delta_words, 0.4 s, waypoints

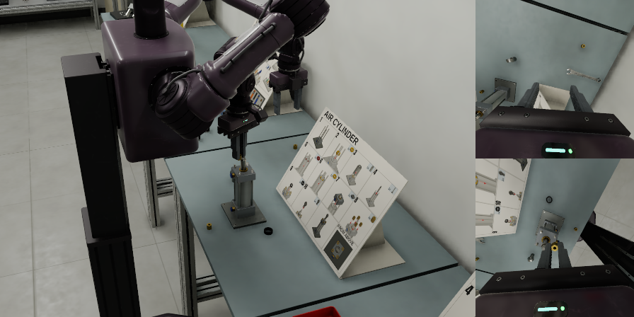R 3 746 1258, 0 100 0, -71 0 -71, 12. L 152 742 1529, 0 100 0, 88 0 48, 62. Base. Camera 966, 0 52 86, 100 0 0

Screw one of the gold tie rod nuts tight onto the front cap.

R left 2 down 32 near 4 ccw 13 close 12 L right 1 down 1 away 1 tipaway 0 B500500500
